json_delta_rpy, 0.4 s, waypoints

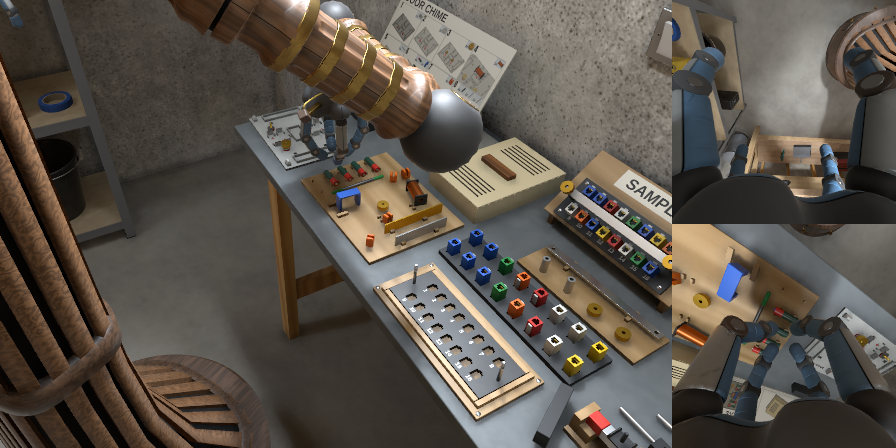R 549 -184 84, 1 0 -100, 66 75 1, 31, tips 0 -25 179, 25 0 179, 0 25 179, -25 0 179. L 293 654 277, 0 0 -100, 39 -92 0, 195, tips 0 110 179, 110 0 179, 0 -110 179, -110 0 179. Base. Camera -300 -779 788, 61 43 -66, 57 -82 0

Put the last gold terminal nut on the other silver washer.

{"right": {"position": {"x": -22.5, "y": -114.2, "z": -3.9}, "rotation": {"roll": 0.0, "pitch": 0.9, "yaw": 30.9}, "thumb": {"thumb_x": 0.0, "thumb_y": 0.8, "thumb_z": 0.0}, "index": {"index_x": 0.0, "index_y": -0.4, "index_z": 0.4}, "middle": {"middle_x": 0.0, "middle_y": 0.3, "middle_z": 0.1}, "ring": {"ring_x": -0.1, "ring_y": 0.0, "ring_z": 0.0}}, "left": {"position": {"x": 0.1, "y": -0.5, "z": 0.3}, "rotation": {"roll": 0.1, "pitch": 0.1, "yaw": 0.0}}, "base": {"forward": 0.0, "left": 0.1, "turn_left": 0.0}}
